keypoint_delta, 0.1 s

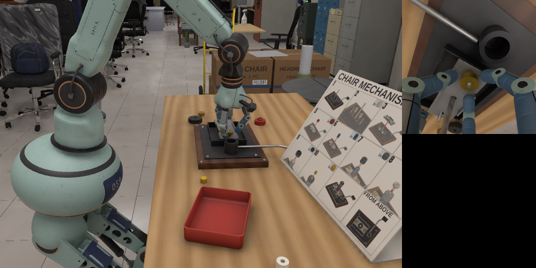R 84 391 963, -1 98 17, -100 1 -9, 37, tips 0 -26 147, 23 14 147, -23 13 146. Base. Camera 1304, 0 39 92, 100 0 0

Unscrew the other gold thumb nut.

R500501500495500500504500500t500503500i497499500m502499500
